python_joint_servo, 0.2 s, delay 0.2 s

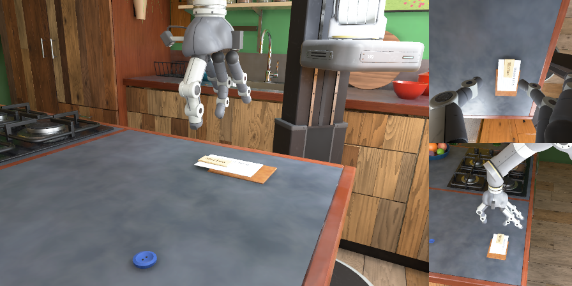R joints 44 38 -30 106 12 52 123, 256 -489 122, -1 2 -100, -71 71 2, 75, tips 0 -50 176, 30 125 156, 0 49 178, -30 124 157. Torso joints 910. Camera 846 -669 248, -91 30 -29, 30 95 3
arm.servo_j([0.768, 0.661, -0.531, 1.852, 0.218, 0.901, 2.143])
arm.gripper.move(0.075)
arm.move_thumb(0.000, -0.050, 0.176)
arm.move_index(0.030, 0.125, 0.156)
arm.move_middle(0.000, 0.049, 0.178)
arm.move_ring(-0.030, 0.124, 0.157)
torso.move(0.910)

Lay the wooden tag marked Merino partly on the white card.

finish()
